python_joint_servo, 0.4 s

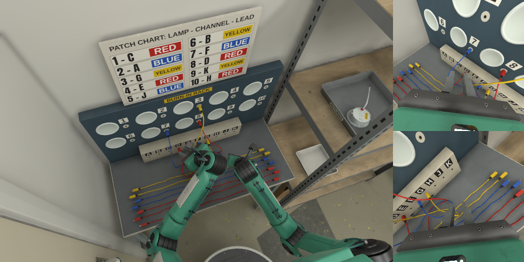R joints 15 -3 -23 111 -20 -94 51, 601 -125 905, 59 -17 -79, -50 -84 -19, 20. L joints 41 8 -44 105 -13 -111 62, 652 108 1021, 66 37 -66, 49 -87 1, 20. Torso joints 694. Base. Camera 211 208 2031, 45 -16 -88, -32 -95 1
right.servo_j([0.263, -0.045, -0.408, 1.930, -0.353, -1.648, 0.896])
right.gripper.move(0.020)
left.servo_j([0.708, 0.142, -0.772, 1.833, -0.232, -1.936, 1.079])
left.gripper.move(0.020)
torso.move(0.694)
base.move(0.000, 0.000, 0.000)

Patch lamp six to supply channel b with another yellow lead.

right.servo_j([0.280, -0.058, -0.376, 1.883, -0.523, -1.709, 1.057])
left.servo_j([0.593, 0.223, -0.758, 1.850, -0.360, -1.990, 1.240])
